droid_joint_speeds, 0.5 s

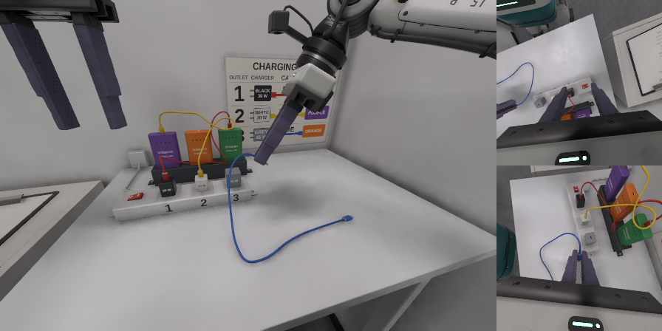R joints 132 29 -103 79 -42 82 -30, 474 -50 130, 7 45 -89, 99 -16 0, 10. L joints 151 25 -119 64 -42 115 36, 421 210 215, -1 0 -100, 0 100 0, 59. Torso joints 112. Base. Head -3 26. Camera 162 -5 262, 90 -5 -44, -5 -100 0

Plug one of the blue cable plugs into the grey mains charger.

[0.47, 0.22, -0.26, 0.75, -0.30, -0.76, 1.31, 1.00, 0.00, 0.00, 0.00, -0.01, 0.00, 0.00, 0.00, 0.54, -0.001, 0.000, 0.000, 0.000, 0.00, 0.00]
